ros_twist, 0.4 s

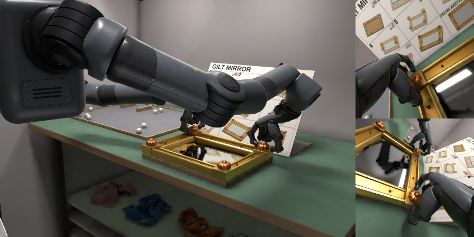R 661 -168 44, -1 1 -100, 3 100 1, 26, tips 17 17 107, 27 75 109, 6 44 75, -13 40 67. L 586 107 46, 1 -1 -100, -96 -28 -1, 25, tips 17 -17 107, 27 -75 109, 6 -43 74, -13 -41 66. Base. Camera -112 -860 393, 53 81 -25, 84 -55 1

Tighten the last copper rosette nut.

right_twist: {linear: {x: -0.001, y: 0.000, z: 0.000}, angular: {x: 0.01, y: 0.00, z: 0.02}}
right_gripper: {position: 0.026}
right_thumb: {thumb_x: 0.000, thumb_y: 0.000, thumb_z: 0.000}
right_index: {index_x: 0.000, index_y: 0.000, index_z: 0.000}
right_middle: {middle_x: 0.000, middle_y: 0.000, middle_z: 0.000}
right_ring: {ring_x: 0.000, ring_y: 0.000, ring_z: 0.000}
left_twist: {linear: {x: 0.000, y: 0.000, z: 0.000}, angular: {x: 0.00, y: 0.00, z: 0.00}}
left_gripper: {position: 0.026}
left_thumb: {thumb_x: 0.000, thumb_y: 0.000, thumb_z: 0.000}
left_index: {index_x: 0.000, index_y: 0.000, index_z: 0.000}
left_middle: {middle_x: 0.000, middle_y: 0.000, middle_z: 0.000}
left_ring: {ring_x: 0.000, ring_y: 0.000, ring_z: 0.000}
cmd_vel: {linear: {x: 0.000, y: 0.000}, angular: {z: 0.000}}
